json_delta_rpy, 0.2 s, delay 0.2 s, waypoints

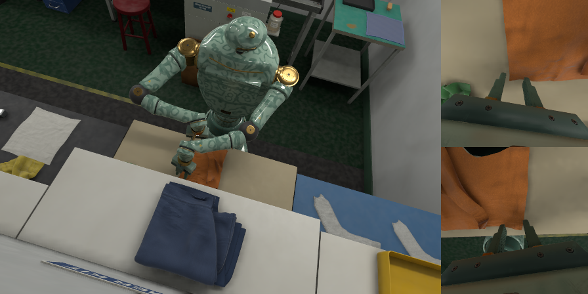R 369 -100 28, 0 0 -100, 19 -98 0, 36. L 577 -116 29, 25 -7 -97, 28 96 0, 36. Base. Camera 974 73 1198, -46 -3 -89, -26 96 10

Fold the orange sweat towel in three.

{"right": {"position": {"x": -0.4, "y": -0.2, "z": -4.0}, "rotation": {"roll": 0.0, "pitch": 0.1, "yaw": -13.6}, "grip": 0.36}, "left": {"position": {"x": -1.8, "y": 0.7, "z": -3.6}, "rotation": {"roll": 0.6, "pitch": 1.4, "yaw": 9.7}, "grip": 0.36}, "base": {"forward": 0.0, "left": -0.1, "turn_left": 0.0}}
